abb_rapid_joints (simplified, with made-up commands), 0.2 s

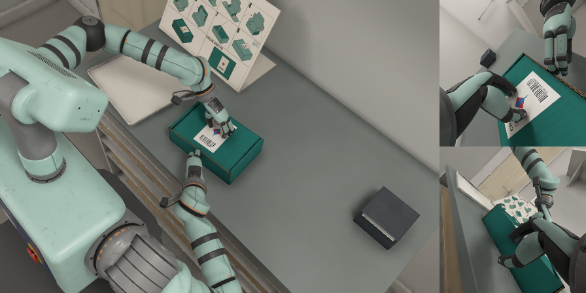R joints 21 38 -56 126 1 -46 59, 378 -8 44, 40 36 -85, 63 57 53, 40, tips 13 13 104, 18 66 105, 4 65 105. L joints 76 43 -76 90 109 -51 -13, 494 18 84, 1 -1 -100, -15 99 -1, 39, tips 11 -14 104, 18 -65 105, 3 -66 105. Torso joints 251. Base. Camera -15 -462 1110, 39 36 -85, 72 -69 4
T_ROB_R: MoveAbsJ [20.8,38.0,-55.9,125.5,1.0,-46.4,58.6], v10, fine, tool0;
T_ROB_R: g_MoveTo 39.8;
T_ROB_R: Set_thumb [13.2,12.8,104.4];
T_ROB_R: Set_index [17.8,65.5,105.3];
T_ROB_R: Set_middle [3.7,64.7,105.2];
T_ROB_L: MoveAbsJ [76.2,42.7,-76.2,90.1,108.6,-51.4,-12.8], v10, fine, tool0;
T_ROB_L: g_MoveTo 39.4;
T_ROB_L: Set_thumb [11.4,-13.5,103.8];
T_ROB_L: Set_index [17.8,-65.2,105.2];
T_ROB_L: Set_middle [2.8,-65.9,104.9];
Set_torso [251.0];
Set_base [0.0,0.0,0.0];

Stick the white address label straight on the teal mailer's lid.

T_ROB_R: MoveAbsJ [21.0,37.9,-55.9,125.4,1.3,-46.7,58.6], v10, fine, tool0;
T_ROB_R: g_MoveTo 40.3;
T_ROB_R: Set_thumb [13.0,12.5,104.2];
T_ROB_R: Set_index [17.8,65.6,105.3];
T_ROB_R: Set_middle [3.2,65.2,105.6];
T_ROB_L: MoveAbsJ [76.0,44.2,-78.1,95.9,103.5,-49.5,-6.5], v150, fine, tool0;
T_ROB_L: g_MoveTo 41.4;
T_ROB_L: Set_thumb [13.4,-12.5,104.8];
T_ROB_L: Set_index [17.8,-65.4,105.2];
T_ROB_L: Set_middle [3.4,-68.1,106.2];
